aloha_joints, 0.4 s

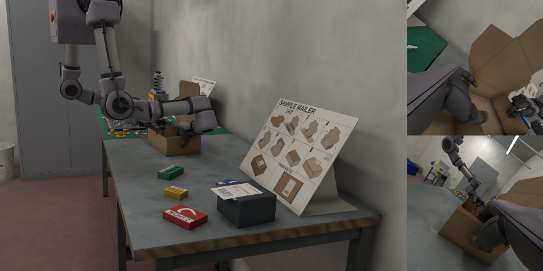R joints -1 9 94 74 -91 -87, 366 -122 52, 0 47 -88, 0 88 47, 14, tips 15 36 123, 22 66 125, 5 66 125, -12 41 62, -27 38 55. L joints -12 11 91 96 -52 -7, 384 107 69, -2 -98 -17, -100 1 9, 38, tips 17 -11 125, 24 -84 125, 5 -44 74, -11 -40 66, -27 -38 59. Torso joints 581. Base. Camera -215 -1432 420, 45 86 -23, 89 -46 3
[-0.218, 0.199, 1.595, 1.672, -0.912, -0.125, 0.40, 0.017, -0.011, 0.125, 0.024, -0.084, 0.125, 0.005, -0.044, 0.074, -0.011, -0.040, 0.066, -0.027, -0.038, 0.059, -0.012, 0.162, 1.643, 1.294, -1.582, -1.516, 0.15, 0.015, 0.036, 0.123, 0.022, 0.066, 0.125, 0.005, 0.066, 0.125, -0.012, 0.041, 0.062, -0.027, 0.038, 0.055, 0.581, 0.000, 0.000, 0.000]

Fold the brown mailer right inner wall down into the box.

[-0.217, 0.197, 1.579, 1.674, -0.913, -0.129, 0.38, 0.012, -0.013, 0.124, 0.024, -0.084, 0.125, 0.005, -0.044, 0.074, -0.011, -0.040, 0.066, -0.027, -0.037, 0.059, 0.002, 0.200, 1.573, 1.414, -1.569, -1.568, 0.00, 0.016, 0.050, 0.118, 0.021, 0.055, 0.122, 0.005, 0.057, 0.122, -0.012, 0.041, 0.060, -0.027, 0.039, 0.054, 0.581, 0.000, 0.000, 0.000]
